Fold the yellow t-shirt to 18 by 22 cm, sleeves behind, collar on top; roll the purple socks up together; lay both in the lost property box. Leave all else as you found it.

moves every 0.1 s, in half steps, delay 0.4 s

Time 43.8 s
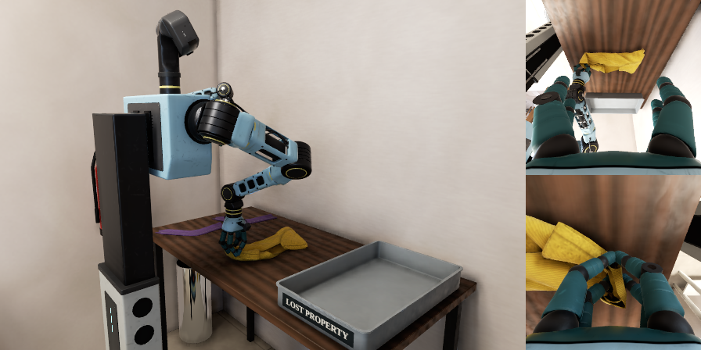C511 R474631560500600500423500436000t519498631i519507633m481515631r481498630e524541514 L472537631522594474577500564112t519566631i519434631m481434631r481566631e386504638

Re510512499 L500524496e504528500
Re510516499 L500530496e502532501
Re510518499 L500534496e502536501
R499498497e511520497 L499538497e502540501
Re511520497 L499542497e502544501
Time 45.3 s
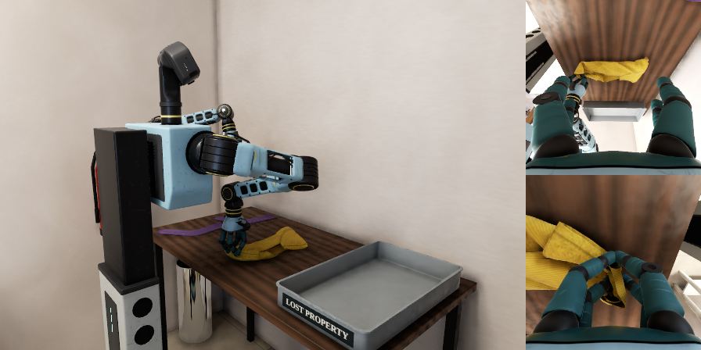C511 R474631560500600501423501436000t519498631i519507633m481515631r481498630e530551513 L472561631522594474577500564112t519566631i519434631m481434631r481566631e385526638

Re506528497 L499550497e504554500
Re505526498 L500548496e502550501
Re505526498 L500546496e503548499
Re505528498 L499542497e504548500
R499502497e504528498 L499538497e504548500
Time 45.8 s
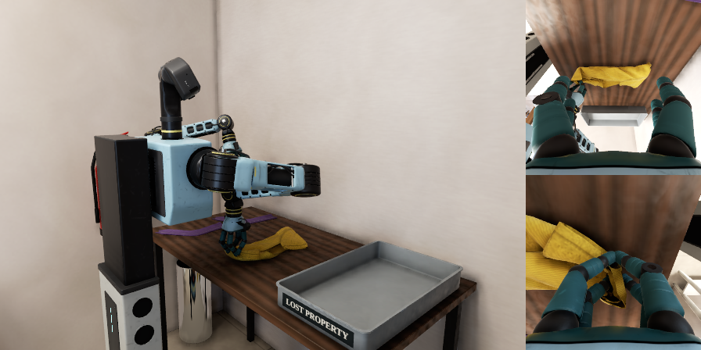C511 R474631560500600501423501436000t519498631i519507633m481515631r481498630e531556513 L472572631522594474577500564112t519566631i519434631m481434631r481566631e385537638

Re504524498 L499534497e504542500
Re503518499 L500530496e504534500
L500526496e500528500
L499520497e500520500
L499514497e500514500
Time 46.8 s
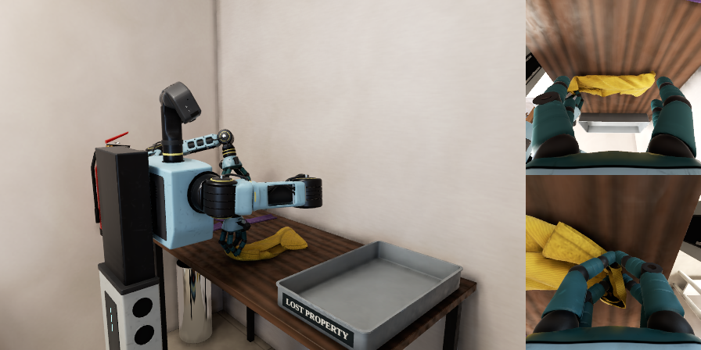C511 R474631560500600500423500436000t519498631i519507633m481515631r481498630e533565512 L472587631522594474577500564112t519566631i519434631m481434631r481566631e386553638

hold
Rt500525482i500461467m500460473r500534471
Rt500506493i500482486m500479488r500513489
Rt500482500i500512498m500505499r500483500
Rt500473500i500524499m500515500r500472501
Rt500477502m500519501r500470501
Rt500485501r500479501
Rt500494500m500507500r500492500
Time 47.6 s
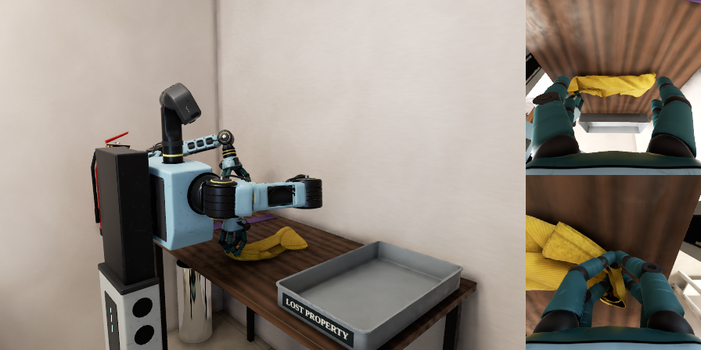C511 R474631560500600500423500436000t519497631i519506632m481515631r481497630e533565512 L472587631522594474577500564112t519566631i519434631m481434631r481566631e386555638

Rm500501500r500499500
hold
Rr500501500
hold
hold
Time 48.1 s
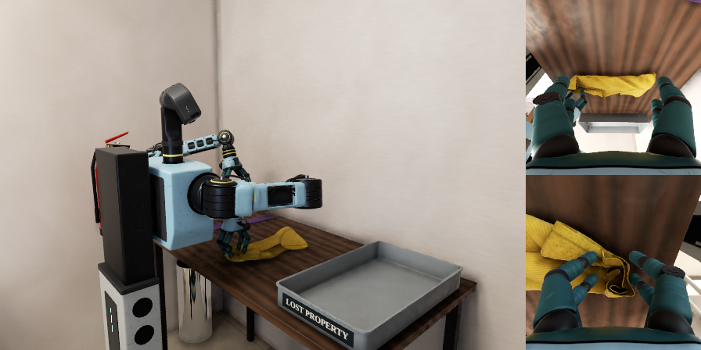C511 R474631560500600500423500436042t519470631i519529631m481532631r481468631e533565512 L472587631522594474577500564112t519566631i519434631m481434631r481566631e386555638

hold
hold
hold
hold
hold
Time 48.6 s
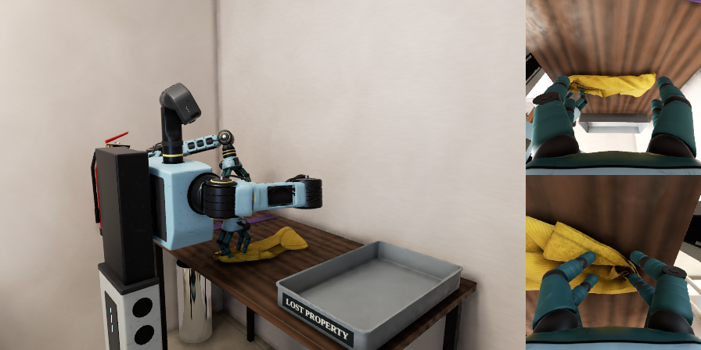C511 R474631560500600500423500436045t519469631i519530631m481531631r481469631e533565512 L472587631522594474577500564112t519566631i519434631m481434631r481566631e386555638

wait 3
R500480496
R500462496
R500448496
R500444496
R502444497
R502448497
R500464496
R500480496
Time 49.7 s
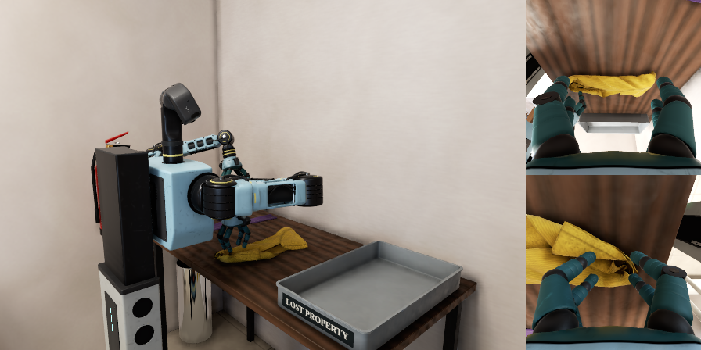C511 R474624560500600500423500436045t519469631i519530631m481531631r481469631e533563512 L472587631522594474577500564112t519566631i519434631m481434631r481566631e386555638

hold
hold
hold
R507496495 L502498497503506499500t500494500i500506500m500506500r500494500
R516490493500502500500 L505498496507512499500t500488500i500512500m500512500r500488500
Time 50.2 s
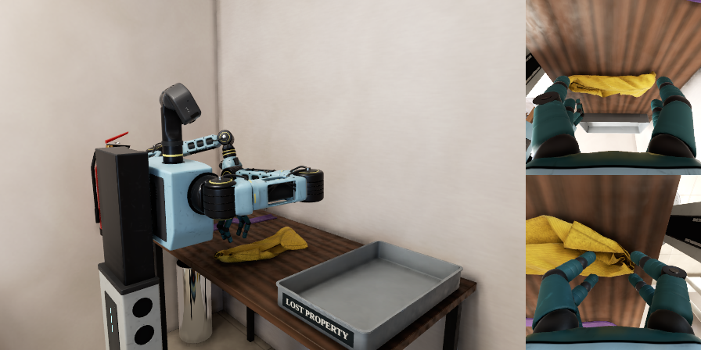C511 R474616559500600500423500436045t519469631i519530631m481531631r481469631e534559511 L472587631522594474577500564112t519566631i519434631m481434631r481566631e386555638

R529482489 L508500493511520497500t500488500i500512500m500512500r500488500
R538478485500504500500 L511500493515526497500t500489500i500511500m500511500r500489500
R548478484500504500500 L513500494515532497500t500489500i500511500m500511500r500489500
R550478485500504500500 L514500492517534498500t500489500i500511500m500511500r500489500
R554480487500504500500 L516502493515532497500t500489500i500511500m500511500r500489500
R553482488500504500500 L517504491516532495500t500489500i500511500m500511500r500489500
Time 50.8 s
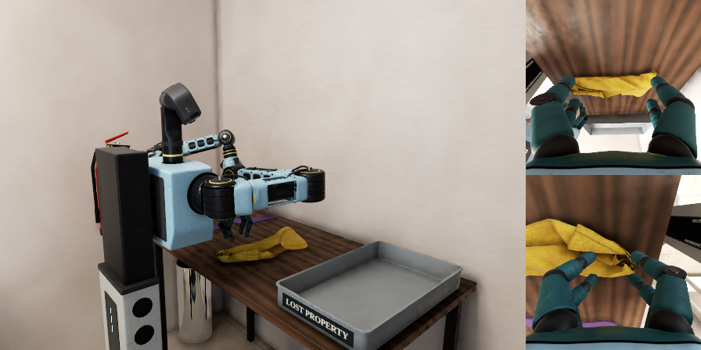C511 R477615559500600500423500436045t519469631i519530631m481531631r481469631e535558509 L472587630521595475580498559096t519556631i519443631m481443631r481557631e387554638

R554484489498504499500 L516504493516532495500t500489500i500511500m500511500r500489500
R556486490498504499500 L515504490518534496500t500489500i500511500m500511500r500489500
R559488490498506499500 L515504490518534496500t500495500i500511500m500511500r500489500
R560492491 L516504488517532498500t500495500i500505500m500505500r500495500
R560494492501504498500 L516504488515532497500t500499500
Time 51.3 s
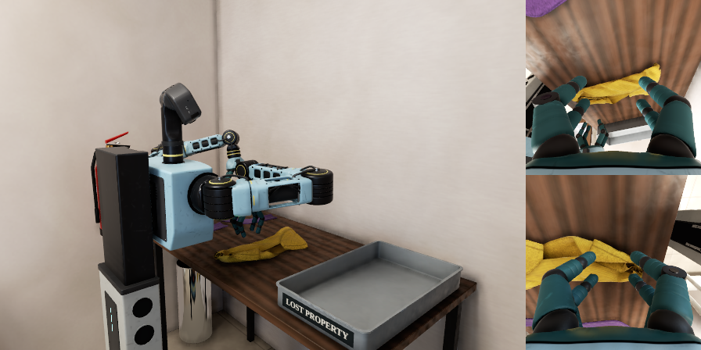C511 R488610556499600500421500439045t519469631i519530631m481531631r481469631e538557498 L476588630517597482592490538066t519540631i519458631m481458631r481542631e392554639

R561496493501504498500 L516504488515532497500t500493498i500508498m500508498r500492498e519494499
R561498493501506498500 L518506489515534497500t500499499i500502499m500502499r500498499e522492498
R563500494 L518506489514534496500t500495499i500509498m500509498r500491498
R565502495500504500500 L518508489513534498500t500502501i500499501m500499501r500501501
R568504497500504500500e500496475 L518508489511534497500
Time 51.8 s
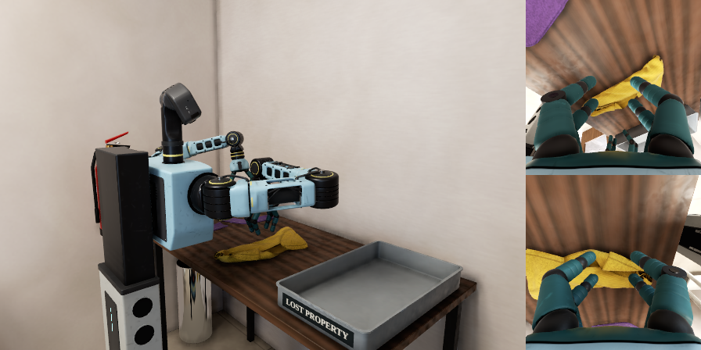C511 R501608555499600500419499441045t519469631i519530631m481531631r481469631e540557489 L479589628516598491598485512044t519530631i519469632m481469632r481531632e396553639

R572506499500506500500e500498479 L518510489510536499500
R573508500 L519510488510536499500t500501500i500498500m500498500r500502500
R574510503499504497500 L520512486510536499500
R576512504499504497500 L520514486510534499500
R578514505501506498500 L521514484510534499500
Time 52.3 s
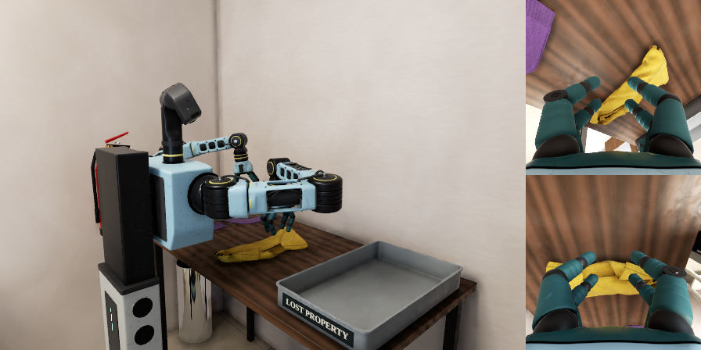C511 R515608554499600500417499444045t519469631i519530631m481531631r481469631e541558482 L483591626516599496597484484037t519527631i519474631m481474631r481526631e400552639

R580516504 L520514486511534497500
R582520505501504498500 L521514484511536497500
R581522507501504498500 L521514484510534499500
R567518508501504498500 L517512487510528499500
R547512506 L510510490507520499500
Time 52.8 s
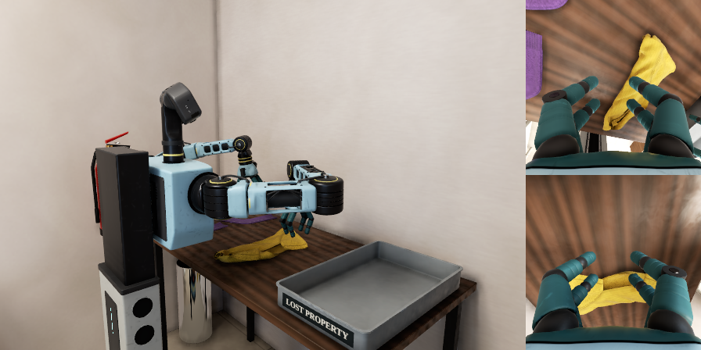C511 R532611556499600499415499447045t519469631i519530631m481531631r481469631e541559480 L488594624515599500589486458040t519528631i519472631m481472631r481528631e405553638

R524506502 L504506493
R509502500
hold
L498498499
hold
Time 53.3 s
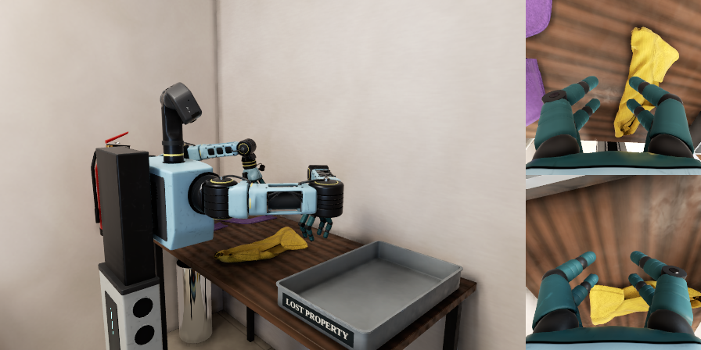C511 R548615557498600500414498450045t519469631i519530631m481531631r481469631e541561481 L493597621517599503577489437040t519528631i519472631m481472631r481528631e409554638

hold
hold
R496498500
L497500501500502500500
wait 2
L498498499
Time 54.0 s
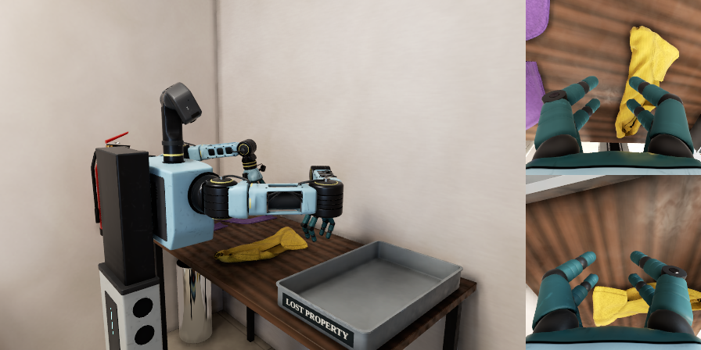C511 R550615558499600500414499450045t519469631i519530631m481531631r481469631e541561481 L493597621517599503576489436040t519528631i519472631m481472631r481528631e410554638

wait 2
R499498497500504500500 L510500490500502500500
R500498496500508500500 L525504480501506503500
R502496492500512500500 L545510466500512504500
R504496489500514500500 L560516456501516507500
R505496487500518500500 L565520450501518507500
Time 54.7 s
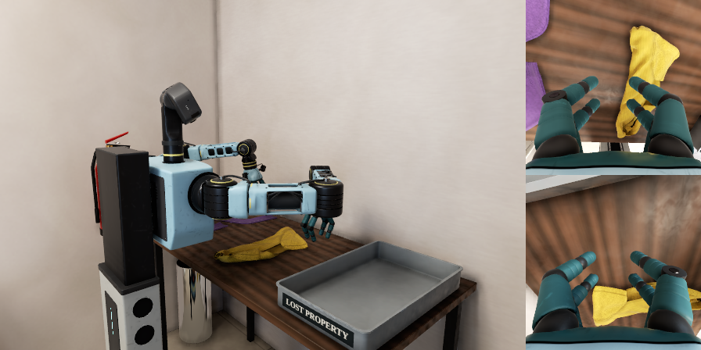C511 R549615558499600500414499450045t519469631i519530631m481531631r481469631e541561481 L493597621517599503575489435040t519528631i519472631m481472631r481528631e410554638

R505494487501518498500 L568524449501520507500
R505494487499520497500e498492495 L568528449501520507500
R504492489498520499500 L567532451501522507500
R504492489500520500500 L564536451501522507500
R504492489500520500500 L563538453501522507500
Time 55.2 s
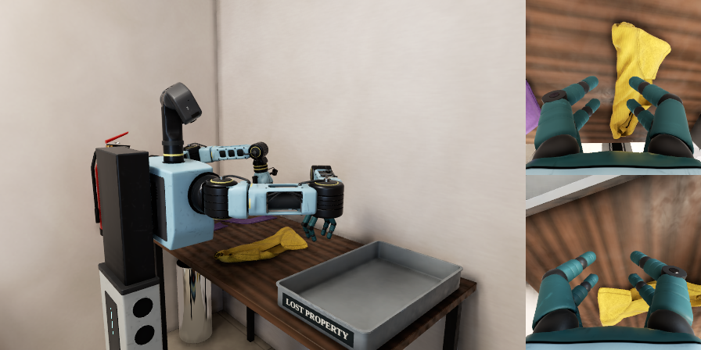C511 R550615556499600500409499459045t519469631i519530631m481531631r481469631e541561480 L504600613512599502569493428040t519528631i519472631m481472631r481528631e422554634

R502492488500522500500 L562544455501524510500
R502492488500524500500 L560548456501524510500
R502490488500526500500 L556550458502520505500
R501490489500530500500 L550552464501514503500
R499490490500532500500 L546556468500510500500
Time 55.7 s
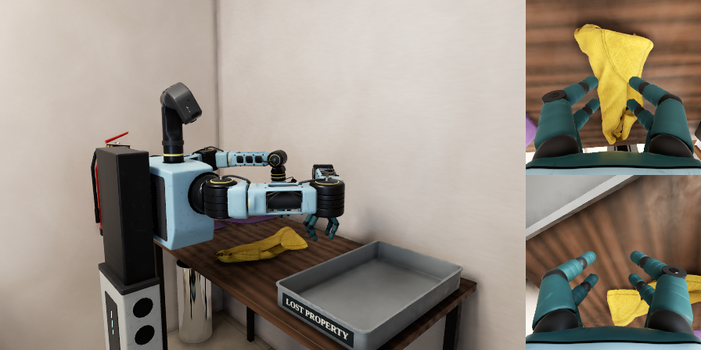C511 R552613554500600500404500473045t519469631i519530631m481531631r481469631e541560478 L519608603505600500557497418040t519528631i519472631m481472631r481528631e440556624

R499490490500534500500 L541560473501508498500
R499490490500536500500 L535566474
R499490490500536500500 L531568478502506497500
R498490492500528500500 L523558483
R497492494500520500500 L515542490
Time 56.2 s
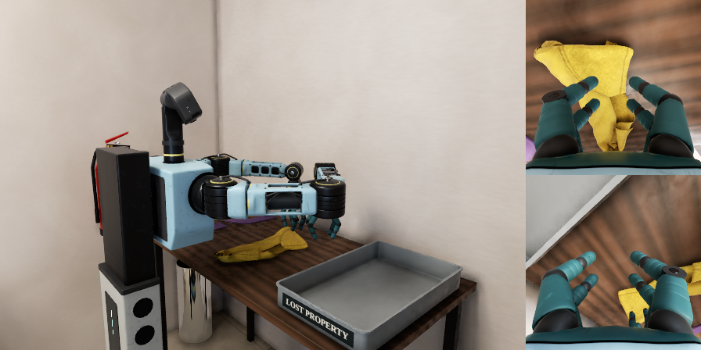C511 R553611551500600500400500495045t519469631i519530631m481531631r481469631e541559475 L531620595499600499546500411040t519528631i519472631m481472631r481528631e455561608

R497494498498512499500 L507524495501502498500
hold
R497498501
hold
hold
